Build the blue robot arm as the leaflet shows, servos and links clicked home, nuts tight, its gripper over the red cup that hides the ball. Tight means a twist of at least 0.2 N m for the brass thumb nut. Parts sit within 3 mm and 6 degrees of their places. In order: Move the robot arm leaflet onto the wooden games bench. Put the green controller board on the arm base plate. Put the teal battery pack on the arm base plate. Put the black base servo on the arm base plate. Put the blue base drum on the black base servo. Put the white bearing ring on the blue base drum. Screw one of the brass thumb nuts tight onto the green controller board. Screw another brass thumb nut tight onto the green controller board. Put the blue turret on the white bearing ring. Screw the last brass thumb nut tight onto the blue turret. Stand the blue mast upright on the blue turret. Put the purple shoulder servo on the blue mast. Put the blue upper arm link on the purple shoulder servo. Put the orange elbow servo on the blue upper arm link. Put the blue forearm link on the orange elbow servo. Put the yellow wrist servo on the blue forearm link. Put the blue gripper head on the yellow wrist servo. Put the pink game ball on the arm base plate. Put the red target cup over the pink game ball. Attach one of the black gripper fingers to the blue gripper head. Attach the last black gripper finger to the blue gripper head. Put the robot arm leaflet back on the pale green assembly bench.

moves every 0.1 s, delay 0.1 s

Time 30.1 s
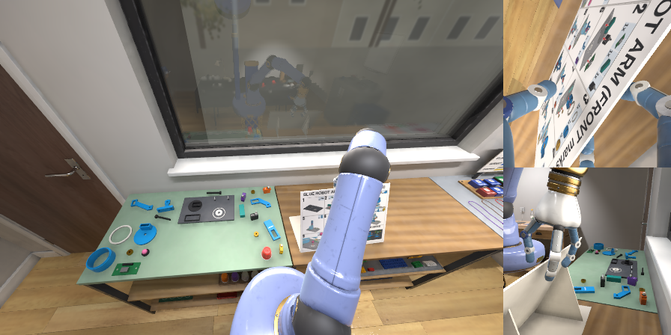C541 R608645373502597477492523597076t500453647i538522646m460523646e562564322

hold
hold
R500489505
R500478509
R499474511
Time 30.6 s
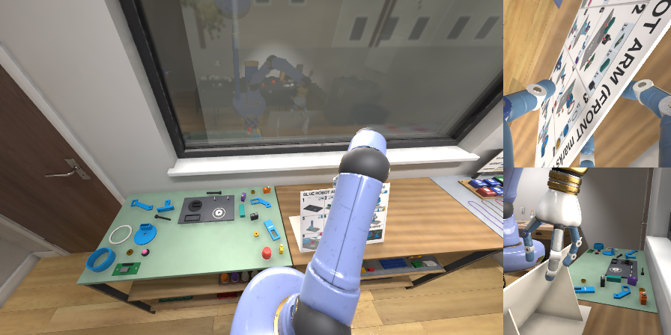C541 R608643374502597478492523597076t500453647i539522646m460523646e562564322

R498477510
R499486506
R500495502
hold
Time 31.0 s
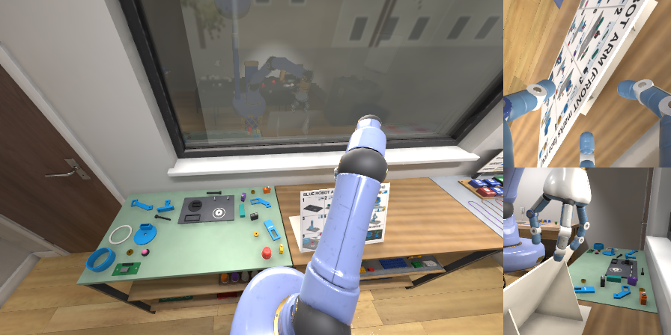C541 R608634378502597478492523597076t500454647i539522646m460523646e563566323

hold
R490494497t500503500i498499500m502499500
R479489492500499500500t500505500i496498500m504498500
R466488482500498501500t500505500m504498500
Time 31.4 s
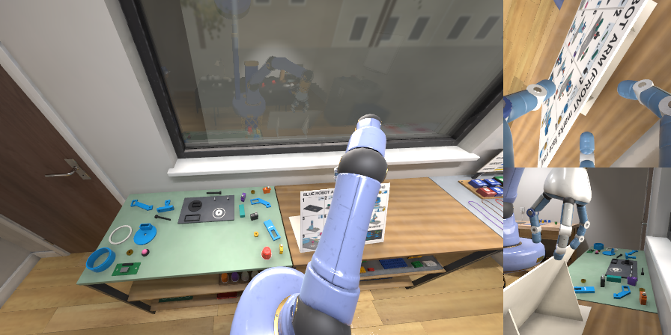C541 R606633377502597477492523597075t500454647i539522646m460523646e562565322

R457491474500495502500t500505500i496498500m504498500
R450493470501487503500t500505500i496498500m504498500
R446493468502480504500t500505500i496498500m504498500
R445495467503475506500t500505500i496498500m504498500
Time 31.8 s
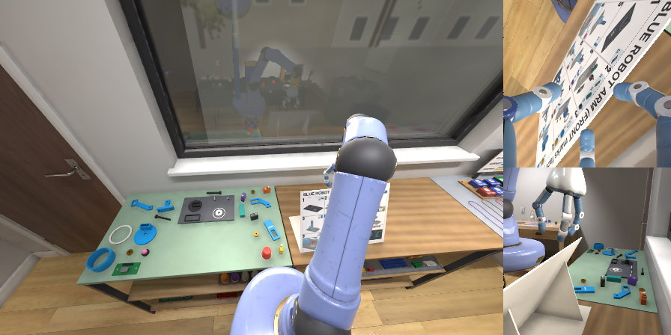C541 R589629367502598479482521596064t500461647i534520646m465520646e551550310

R444499469503472507500t500505500i496498500m504498500
R444505473503469506500t500505500i496498500m504498500
R443512477504468506500t500505500i496497500m504498500
R444520482504467505500t500505500i496497500m504498500
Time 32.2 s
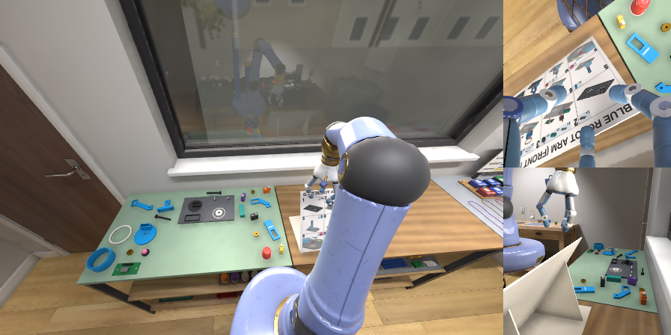C541 R565630355502599486443513581053t500467647i530518646m469518646e542539291

R445526486504467505500t500505500i496498500m503498500
R447530491503468504500t500505500i496498500m503498500
R449534494504468504500t500505500i496498500m503498500
R452534496504471503500t500505500i496498500m503498500
